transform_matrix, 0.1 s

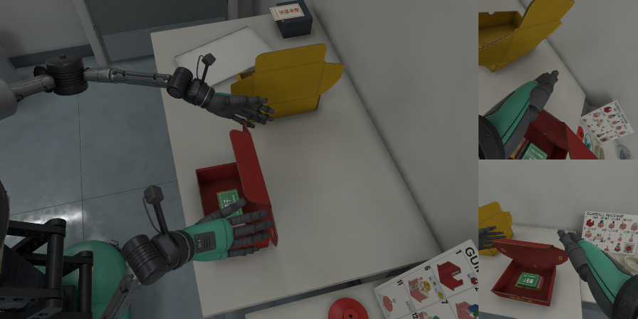R 594 -112 1061, 12 56 -82, 99 -12 7, 30, tips 56 104 75, 26 143 97, 4 154 102, -18 145 97, -40 123 85. L 731 161 998, 46 -87 -20, -72 -49 49, 28, tips 55 -104 74, 27 -144 97, 4 -150 106, -18 -144 98, -39 -121 88. Base. Camera 576 -465 1842, 10 53 -84, 98 -18 0
right matrix: 0.058 0.991 0.122 0.594 0.818 -0.118 0.563 -0.112 0.572 0.067 -0.817 1.061; gripper: 0.030; thumb: 0.056 0.104 0.075; index: 0.026 0.143 0.097; middle: 0.004 0.154 0.102; ring: -0.018 0.145 0.097; little: -0.040 0.123 0.085
left matrix: 0.522 -0.720 0.457 0.731 0.077 -0.494 -0.866 0.161 0.849 0.488 -0.203 0.998; gripper: 0.028; thumb: 0.055 -0.104 0.074; index: 0.027 -0.144 0.097; middle: 0.004 -0.150 0.106; ring: -0.018 -0.144 0.098; little: -0.039 -0.121 0.088
base: 0.000 0.000 0.000

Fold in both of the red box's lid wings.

right matrix: 0.142 0.987 0.072 0.600 0.732 -0.154 0.663 -0.123 0.666 -0.041 -0.745 1.061; gripper: 0.029; thumb: 0.055 0.104 0.074; middle: 0.005 0.154 0.102; ring: -0.017 0.145 0.098
left matrix: 0.523 -0.719 0.457 0.731 0.077 -0.494 -0.866 0.161 0.849 0.488 -0.203 0.998; thumb: 0.055 -0.105 0.074; index: 0.027 -0.144 0.096; middle: 0.004 -0.153 0.102; ring: -0.018 -0.144 0.097; little: -0.040 -0.122 0.086
